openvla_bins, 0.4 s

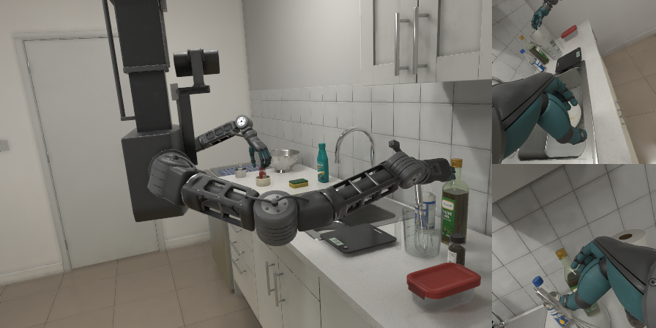R 545 27 1036, 26 24 94, 96 -20 -21, 52, tips 15 13 124, 21 80 125, 4 80 125, -12 81 122. L 59 7 1632, 9 97 21, -60 -12 79, 47, tips 15 -16 125, 21 -78 126, 3 -78 126, -12 -78 122. Base. Camera 569, -9 -97 -21

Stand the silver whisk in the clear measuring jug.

done
